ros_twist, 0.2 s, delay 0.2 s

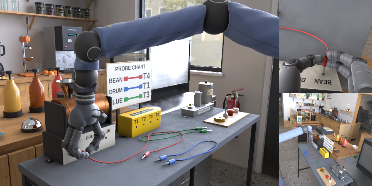R 801 190 40, 4 1 -100, -23 97 0, 6, tips 0 -15 158, 15 12 160, -15 13 160. Base. Camera 87 552 397, 76 -63 -19, -64 -77 1

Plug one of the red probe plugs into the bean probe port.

twist: {linear: {x: 0.014, y: 0.003, z: -0.001}, angular: {x: 0.00, y: 0.00, z: 0.00}}
gripper: {position: 0.000}
thumb: {thumb_x: 0.000, thumb_y: 0.000, thumb_z: 0.000}
index: {index_x: 0.000, index_y: 0.000, index_z: 0.000}
middle: {middle_x: 0.000, middle_y: 0.000, middle_z: 0.000}
cmd_vel: {linear: {x: 0.000, y: 0.000}, angular: {z: 0.00}}
